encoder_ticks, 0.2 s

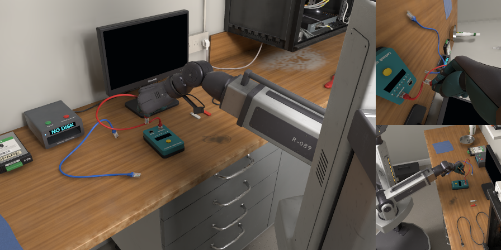R joints -60 103 40 17 -53 -83, 365 591 116, 63 32 -70, -52 85 -8, 0, tips 16 43 124, 23 52 120, 6 55 125, -8 30 68, -17 31 61. Torso joints 460. Camera -504 400 636, 84 7 -54, 8 -100 0
1371,3220,40,2236,1446,1099,0,16,43,124,23,52,120,6,55,125,-8,30,68,-17,31,61,460

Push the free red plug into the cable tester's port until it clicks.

1411,3202,43,2369,1418,937,0,16,58,117,23,51,120,6,44,121,-9,30,70,-17,32,64,460
